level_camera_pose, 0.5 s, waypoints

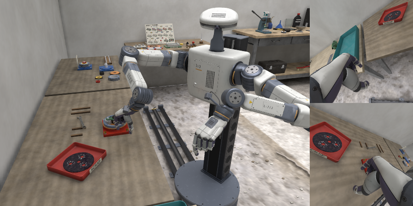R -154 601 952, 0 100 0, -88 0 48, 38, tips 15 9 125, 15 82 126, 6 43 75, -10 40 66, -21 39 60. L 179 542 714, 0 100 0, 84 0 54, 32, tips 15 -14 124, 15 -79 126, 6 -43 74, -9 -40 66, -21 -39 60. Base. Camera 705, 0 44 90, 100 1 0
R461650488500600500412500548038t500500500i500500500m500500500r500500500l500500500 L545636429500600500584500554032t500500500i500500500m500500500r500500500l500500500 B500500500

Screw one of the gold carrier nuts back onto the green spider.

R461651498500600500447500585014t500517500i500485500m500501501 Lt500501500
